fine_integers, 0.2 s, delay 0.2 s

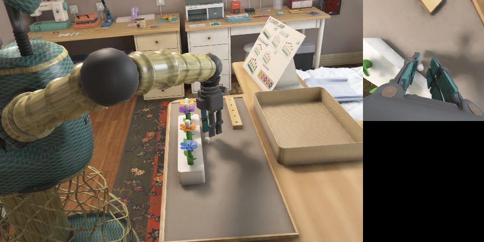R 671 -93 65, 0 0 -100, 51 -86 0, 28. Base. Camera 616 -1110 673, -4 87 -49, 100 0 -9
67052,-9272,6482,30299,8246,-8,2758,0,0,0

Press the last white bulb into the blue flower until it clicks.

66596,-9397,3634,30296,8255,-23,2623,3,2,3
